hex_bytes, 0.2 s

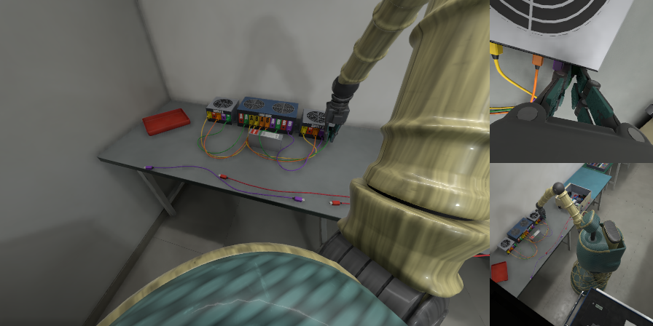R 397 470 623, 10 99 -3, 96 -10 -27, 13. Base. Head -27 46. Camera 527, 0 72 69, 100 0 0

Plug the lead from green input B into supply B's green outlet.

81780A7F97FD80E807FFF800800800800800
